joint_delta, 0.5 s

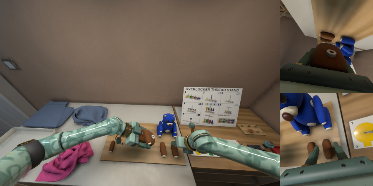R joints 45 56 -76 120 57 -74 -89, 400 -209 78, 34 17 -92, 0 -98 -18, 49. L joints 48 34 -72 104 96 -47 -29, 391 -28 144, 0 -82 -57, 100 0 -1, 74. Torso joints 369. Base. Camera 142 4 658, 79 4 -62, 5 -100 0

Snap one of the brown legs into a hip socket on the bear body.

R487458493433470532483500 L500500500500500500500491
